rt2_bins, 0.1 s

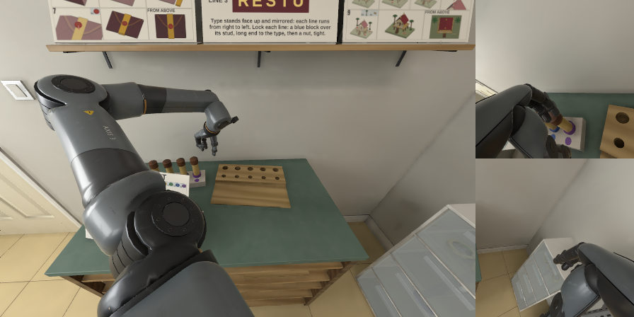R 543 -205 431, 0 0 -100, 100 0 0, 96, tips 17 -13 122, 29 106 123, 6 107 125, -18 107 121. L 371 626 228, 0 0 -100, 18 -98 0, 50, tips 17 -14 124, 27 -80 124, 6 -80 125, -13 -41 67. Base. Head 52 37. Camera 104 68 635, 49 63 -60, 79 -62 0

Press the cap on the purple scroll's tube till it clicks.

1 128 128 128 128 128 128 0 128 128 128 128 128 128 128 128 128 128 128 128 128 128 128 128 128 128 123 128 128 128 128 128 128 128 128 128 128 128 128 128 128 128 128 128
